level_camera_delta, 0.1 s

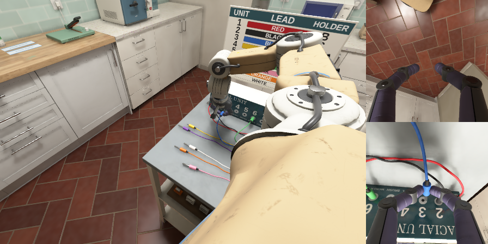R 181 524 601, 24 89 39, -86 0 52, 7, tips 0 -13 146, 0 11 146. L -421 402 -148, -9 100 0, -8 0 -100, 25, tips 0 21 146, 0 -20 147. Base. Head -55 44. Camera 589, 0 70 72, 100 0 0

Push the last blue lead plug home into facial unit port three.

R510512513500508500493t500510496i500484493 L500500500i500500500 B500500500 E500500
